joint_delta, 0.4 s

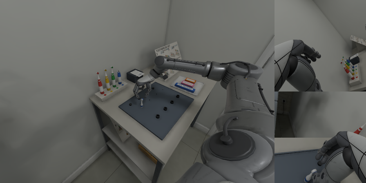R joints 47 83 -46 103 122 -58 -39, 578 -366 104, -10 14 -98, 46 89 8, 30, tips 15 28 134, 25 74 135, 7 73 135, -11 43 71. L joints 41 31 23 133 79 -93 3, 561 225 369, 42 -51 -75, -44 61 -66, 104, tips 9 10 133, 25 -112 135, 6 -113 135, -11 -113 131. Torso joints 687. Base. Head -32 37. Camera 129 -47 559, 67 -42 -61, -53 -85 0

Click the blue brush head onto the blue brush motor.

R489493497498492509494501t500500500m500500500r500501499 Lt500500500i500500500m500500500 B500500500 E500500
